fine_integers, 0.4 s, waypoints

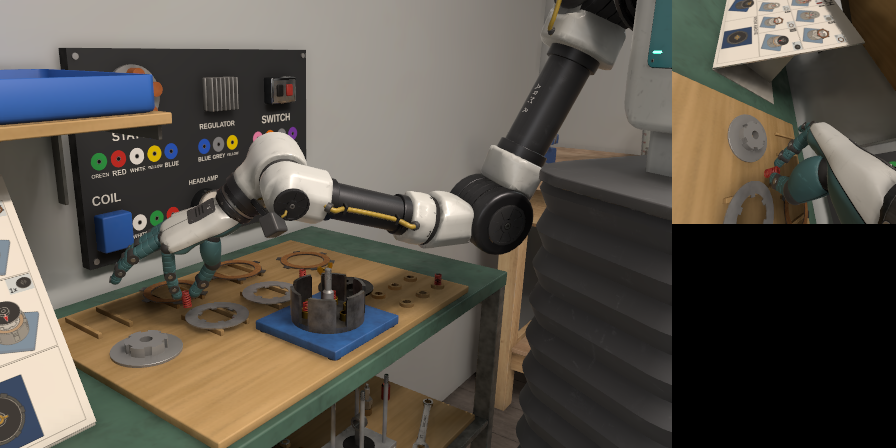R 550 -347 83, 9 -34 -94, 99 -6 11, 49, tips 19 34 124, 21 57 127, 4 139 114, -16 134 108, -34 118 91. Base. Camera 653 476 405, -36 -89 -27, -93 37 1
55009,-34713,8253,20743,19111,-2403,4927,1893,3351,12412,2073,5673,12693,372,13884,11423,-1597,13352,10817,-3450,11830,9123,0,0,0

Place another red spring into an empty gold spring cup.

39478,-32607,12649,16253,22879,-1171,3396,1923,3891,12287,2042,5163,12545,374,13896,11414,-1602,13363,10808,-3445,11833,9119,8,-2,1
